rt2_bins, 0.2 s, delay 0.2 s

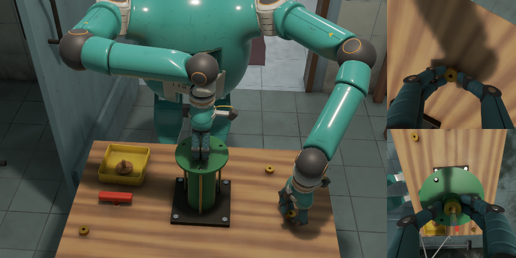R 502 11 219, -1 0 -100, 99 -11 -1, 31, tips 0 -24 145, 12 24 146, -12 24 146. L 561 249 20, -15 -4 -99, 94 30 -16, 16, tips 0 17 145, 12 -17 146, -12 -15 146. Base. Camera 1347 -26 1049, -74 1 -67, 3 100 -1

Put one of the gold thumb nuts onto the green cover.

0 128 128 119 128 128 128 222 128 128 128 128 128 128 128 128 128 128 128 128 128 128 128 252 128 128 128 128 127 128 128 127 128 128 128 128
